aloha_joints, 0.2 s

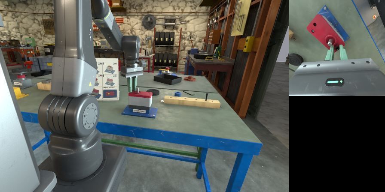R joints 2 20 102 0 57 -55, 437 -79 128, 0 0 -100, -80 60 0, 18. Torso joints 449. Base. Camera -264 -262 367, 92 15 -36, 17 -98 2
[0.036, 0.357, 1.788, 0.003, 0.995, -0.962, 0.16, 0.449, 0.000, 0.000, 0.000]

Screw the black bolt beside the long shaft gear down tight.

[0.037, 0.360, 1.785, 0.003, 0.997, -1.460, 0.16, 0.449, 0.000, 0.000, 0.000]
